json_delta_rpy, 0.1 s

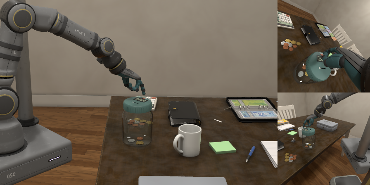R 174 455 184, 0 0 -100, 44 90 0, 0, tips 27 65 79, 24 93 102, 5 34 54. Camera 1306 -638 752, -67 67 -33, 70 71 1

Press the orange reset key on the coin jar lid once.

{"arm": {"position": {"x": 0.1, "y": -0.1, "z": -1.9}}}
